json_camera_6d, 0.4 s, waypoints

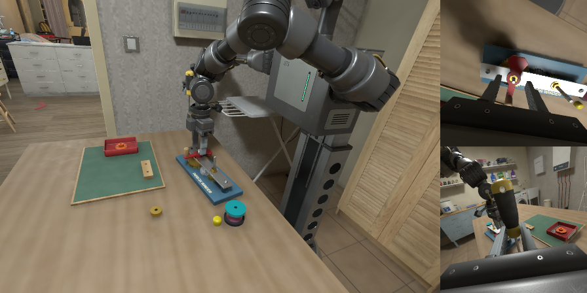R -133 -237 945, -15 50 -86, -99 -14 9, 26. L -76 4 776, -8 88 47, 54 44 -72, 50. Base. Camera 462, 8 -88 -47
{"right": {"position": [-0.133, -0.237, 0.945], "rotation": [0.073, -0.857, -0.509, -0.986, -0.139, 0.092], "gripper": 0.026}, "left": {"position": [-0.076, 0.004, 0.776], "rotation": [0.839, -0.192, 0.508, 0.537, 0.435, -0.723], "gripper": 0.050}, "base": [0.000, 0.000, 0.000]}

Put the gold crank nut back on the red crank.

{"right": {"position": [-0.132, -0.237, 0.945], "rotation": [0.073, -0.858, -0.509, -0.986, -0.139, 0.092], "gripper": 0.000}, "left": {"position": [-0.093, -0.005, 0.716], "rotation": [0.587, -0.338, 0.736, 0.806, 0.336, -0.488], "gripper": 0.047}, "base": [0.000, 0.000, 0.000]}
